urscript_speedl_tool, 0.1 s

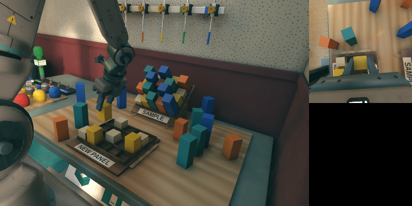R -169 287 643, -32 92 22, 55 -1 83, 37. Base. Camera 408, 3 38 92, 100 -7 0

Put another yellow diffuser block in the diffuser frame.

speedl(in_tool([-0.033, 0.001, 0.088, 0.00, 0.00, 0.00]), a=5)
rq_move(204)
set_base([0.000, 0.000, 0.00])
